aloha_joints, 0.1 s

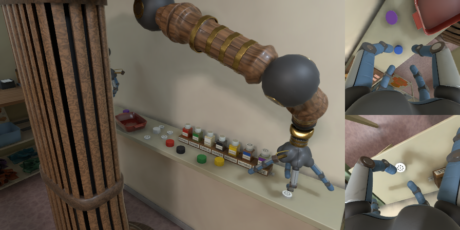R joints 100 74 -122 97 68 -62 -14, 402 -656 919, 0 1 -100, 94 35 0, 47, tips 0 -33 163, 146 0 158, 0 34 163, -146 0 157. L joints -75 -55 81 115 54 -97 100, 441 558 1036, 1 0 -100, 0 -100 0, 75, tips 0 47 179, 47 0 179, 0 -47 179, -47 0 179. Torso joints 576. Base. Camera -485 -783 1531, 71 59 -39, 64 -77 1
[-1.308, -0.955, 1.415, 2.007, 0.950, -1.693, 1.750, 0.38, 0.000, 0.047, 0.179, 0.047, 0.000, 0.179, 0.000, -0.047, 0.179, -0.047, 0.000, 0.179, 1.748, 1.292, -2.124, 1.695, 1.193, -1.081, -0.236, 0.24, 0.000, -0.033, 0.163, 0.146, 0.000, 0.158, 0.000, 0.034, 0.163, -0.146, 0.000, 0.157, 0.576, 0.000, 0.000, 0.000]

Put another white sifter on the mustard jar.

[-1.308, -0.954, 1.415, 2.006, 0.950, -1.693, 1.750, 0.38, 0.000, 0.047, 0.179, 0.047, 0.000, 0.179, 0.000, -0.047, 0.179, -0.047, 0.000, 0.179, 1.751, 1.286, -2.128, 1.680, 1.185, -1.072, -0.245, 0.24, 0.000, -0.033, 0.162, 0.145, 0.000, 0.159, 0.000, 0.034, 0.163, -0.146, 0.000, 0.158, 0.576, 0.000, 0.000, 0.000]
